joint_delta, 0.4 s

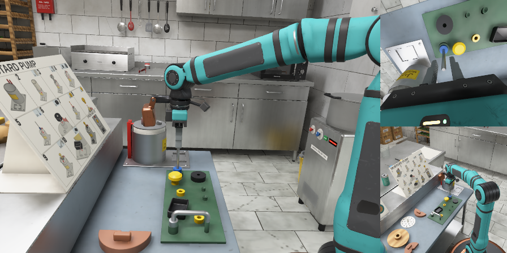R joints 56 -3 112 0 71 -37, 364 -457 137, 0 0 -100, 33 94 0, 30. Camera 666 336 469, -38 -87 -31, -92 38 5

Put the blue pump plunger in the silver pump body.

R500500500500500500470
